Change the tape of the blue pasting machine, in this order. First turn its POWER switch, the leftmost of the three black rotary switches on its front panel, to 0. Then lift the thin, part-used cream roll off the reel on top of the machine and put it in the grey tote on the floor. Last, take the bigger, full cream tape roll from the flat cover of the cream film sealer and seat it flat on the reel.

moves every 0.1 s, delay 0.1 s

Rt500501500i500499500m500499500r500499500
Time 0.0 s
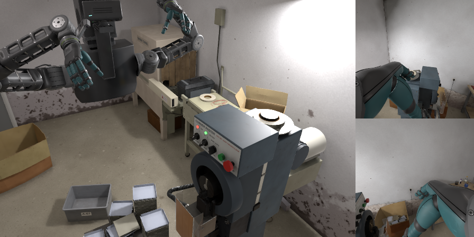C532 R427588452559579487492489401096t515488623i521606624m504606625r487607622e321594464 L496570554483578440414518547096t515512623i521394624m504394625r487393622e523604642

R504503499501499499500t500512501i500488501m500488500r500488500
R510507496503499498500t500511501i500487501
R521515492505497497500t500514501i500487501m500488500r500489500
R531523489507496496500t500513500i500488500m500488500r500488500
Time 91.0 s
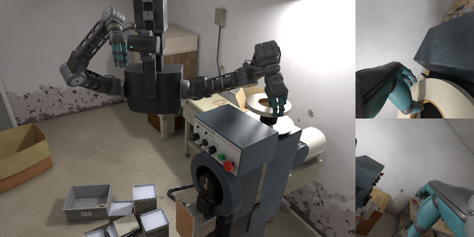C532 R443590494506594466524466409096t515488623i521604625m504606625r487607622e373619542 L590623457522597503494499600041t514482624i524427625m506426625r490457555e587627552

L503501496
hold
hold
L500499500
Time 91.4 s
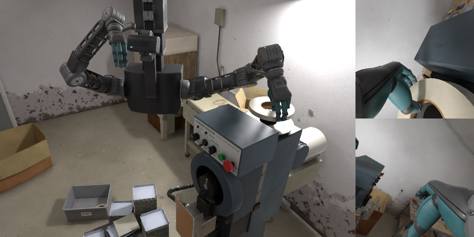C532 R443590494506594466524466409096t515488623i521604625m504606625r487607622e373619542 L592625453523597503495498600041t514482624i524427625m506426625r490457555e586627550

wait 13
L500500500t504465489
L499502499
L499503499
L499504500500500501500
L500505500
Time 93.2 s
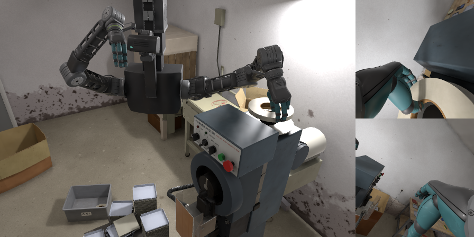C532 R443590494506594466524466409096t515488623i521604625m504606625r487607622e373619542 L592625453523597503495498600041t515482624i524427625m506426625r490457555e586627551

L500506500
L499507500
L499508500
L500506501498500500500
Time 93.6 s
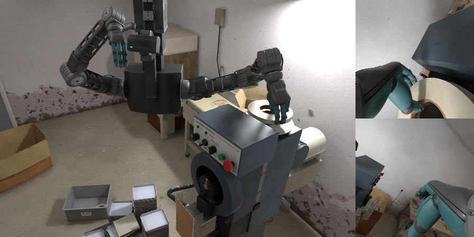C532 R443590494506594466524466409096t515488623i521604625m504606625r487607622e373619542 L591628453522598502495499600041t515482624i524427625m506426625r490457555e588629552

L500502502495500499500
L500499503492500499500
L500498503491500500500
L500499503492500500500
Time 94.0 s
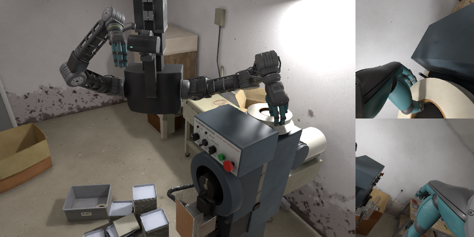C532 R443590494506594466524466409096t515488623i521604625m504606625r487607622e373619542 L591630453523597495495506600041t515482624i524427625m506426625r490457555e592632555

L500499502493500499500t502465489
hold
L500501501499500500500
L500501500
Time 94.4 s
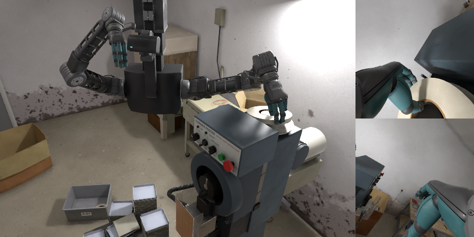C532 R443590494506594466524466409096t515488623i521604625m504606625r487607622e373619542 L591629454524596485495516599041t515482624i524427625m506426625r490457555e595635559

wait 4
L500499500
hold
hold
hold
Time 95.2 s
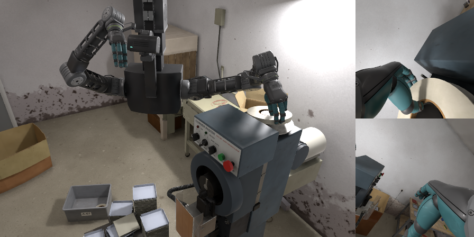C532 R443590494506594466524466409096t515488623i521604625m504606625r487607622e373619542 L591629454523596485495516599041t515482624i524427625m506426626r490457555e595635559

hold
L500500500t500482496i499509498m500508498
Lt501500500i500501500m500501500
Lt500502500i500498500m500498500
Lt500504500i500496500m500496500
Lt500509500i500490500m500490500r500501503
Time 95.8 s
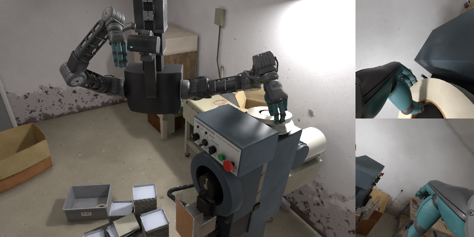C532 R443590494506594466524466409096t515488623i521604625m504606625r487607622e373619542 L591629454523596485495517598044t515484624i524425626m506425626r490457555e595636559

Lt500512500i500488500m500489500r500502506
Li500493500m500493500r500502508
Lt501507500
Li500501500m500501500r500500504
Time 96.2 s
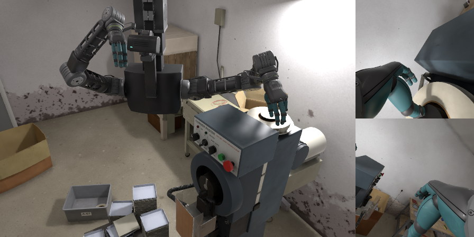C532 R443590494506594466524466409096t515488623i521604625m504606625r487607622e373619542 L591629454523596485495516599064t514493624i524414626m506414626r490459561e595635559

Lr500500503
L500500500
L500496501t502501500
L499488504499500500500t502515499i500487500m500486500
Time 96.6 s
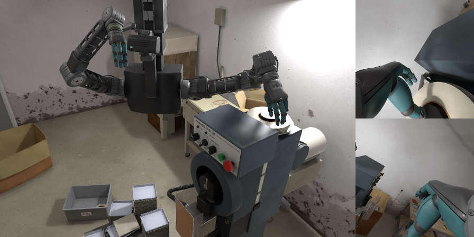C532 R443590494506594466524466409096t515488623i521604625m504606625r487607622e373619542 L591628454523596486495516599066t515496624i524415626m506415626r490460566e595635559

L496478509499500499500t500518498i500482499m500479499
L491473518499500498500t499514498
L486472528499500497500t499505499m500491499
L482473537499500497500i500496499
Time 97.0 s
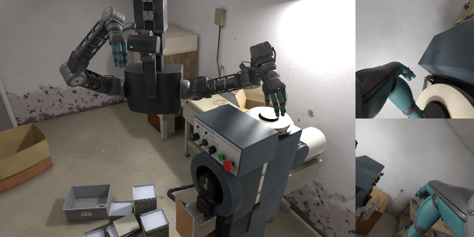C532 R443590494506594466524466409096t515488623i521604625m504606625r487607622e373619542 L589619460525595484495518598096t515512623i524397625m506395625r490460566e594632560

L480473541498500497500
L479474541499500497500
L480475540499499497500
L483479533499499497500e500496506
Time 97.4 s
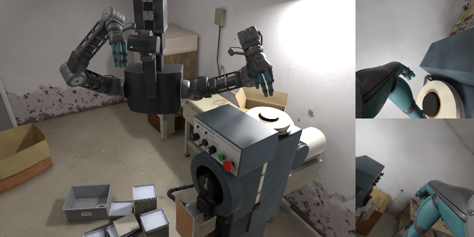C532 R443590494506594466524466409096t515488623i521604625m504606625r487607622e373619542 L581608477530594482496520598096t515513623i524394624m506394625r490460566e596631566

L488485524500500498500e499497502
L493492513
hold
L499499501
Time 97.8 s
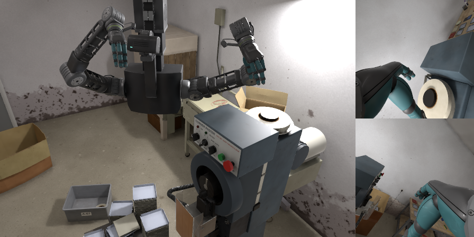C532 R443590494506594466524466409096t515488623i521604625m504606625r487607622e373619542 L577602485532593481496521598096t515513623i524394624m506394625r490460566e596629567

L500500500
hold
hold
hold
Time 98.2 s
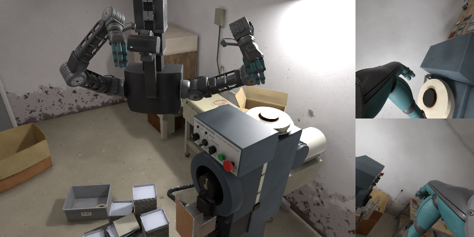C532 R443590494506594466524466409096t515488623i521604625m504606625r487607622e373619542 L576602486532593481496521598096t515513623i524394624m506394625r490460566e596629567

hold
hold
hold
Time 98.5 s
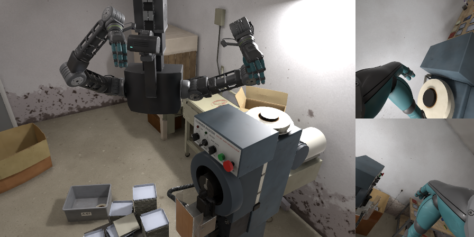C532 R443590494506594466524466409096t515488623i521604625m504606625r487607622e373619542 L576602486532593481496521598096t515513623i524394624m506394625r490460566e596629567

hold
hold
hold
hold
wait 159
done
